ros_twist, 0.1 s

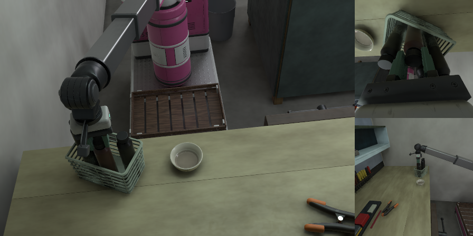R 1072 -188 203, 1 0 -100, 12 -99 0, 30. Camera 1716 48 1015, -65 -2 -76, 6 99 -8

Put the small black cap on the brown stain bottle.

twist: {linear: {x: -0.001, y: 0.004, z: -0.002}, angular: {x: 0.00, y: 0.00, z: 0.00}}
gripper: {position: 0.000}
